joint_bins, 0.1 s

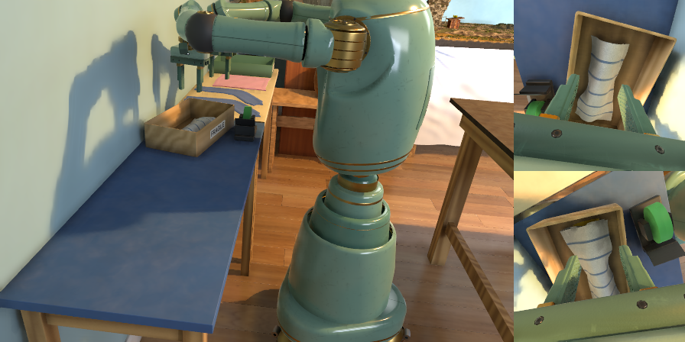R joints 102 30 -91 90 126 -110 4, 544 -146 200, 0 -2 -100, -100 -1 0, 50. L joints 102 18 -91 80 126 -109 8, 553 67 204, 1 0 -100, 100 0 1, 50. Torso joints 265. Base. Camera -22 1223 555, 25 -86 -44, -95 -31 6

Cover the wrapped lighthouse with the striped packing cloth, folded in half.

done
